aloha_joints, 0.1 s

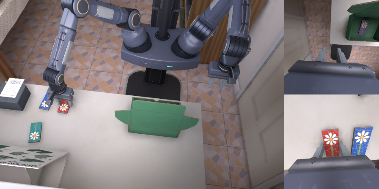R joints 28 43 -1 78 -22 51 -13, 494 -460 775, -1 0 -100, -6 -100 0, 49. L joints -24 19 -22 88 -13 77 5, 461 232 1020, -1 0 -100, -3 -100 0, 36. Torso joints 450. Base. Camera 1084 -56 1790, -57 -2 -82, -11 99 5
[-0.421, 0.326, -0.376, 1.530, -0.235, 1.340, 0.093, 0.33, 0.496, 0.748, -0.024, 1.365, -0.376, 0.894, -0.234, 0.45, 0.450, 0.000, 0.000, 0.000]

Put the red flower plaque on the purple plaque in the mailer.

[-0.421, 0.325, -0.376, 1.531, -0.236, 1.339, 0.093, 0.33, 0.465, 0.675, -0.021, 1.390, -0.370, 0.950, -0.222, 0.36, 0.450, 0.000, 0.000, 0.000]
